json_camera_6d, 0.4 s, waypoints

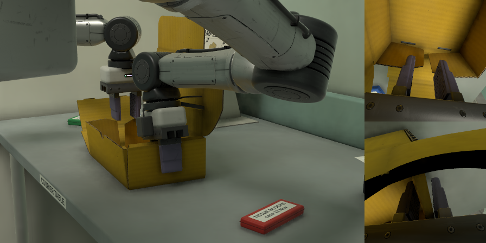R -26 80 975, 10 99 0, 42 -4 -91, 22. L -124 -19 1168, 1 97 23, -91 10 -41, 32. Base. Camera 336, 0 -97 -23
{"right": {"position": [-0.026, 0.080, 0.975], "rotation": [0.900, -0.095, 0.425, 0.422, -0.043, -0.905], "gripper": 0.022}, "left": {"position": [-0.124, -0.019, 1.168], "rotation": [0.424, 0.208, -0.882, -0.906, 0.103, -0.411], "gripper": 0.032}, "base": [0.000, 0.000, 0.000]}

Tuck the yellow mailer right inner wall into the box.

{"right": {"position": [-0.025, 0.098, 0.975], "rotation": [0.900, -0.093, 0.426, 0.420, -0.081, -0.904], "gripper": 0.016}, "left": {"position": [-0.125, -0.019, 1.167], "rotation": [0.424, 0.208, -0.882, -0.906, 0.102, -0.411], "gripper": 0.032}, "base": [0.000, 0.000, 0.000]}
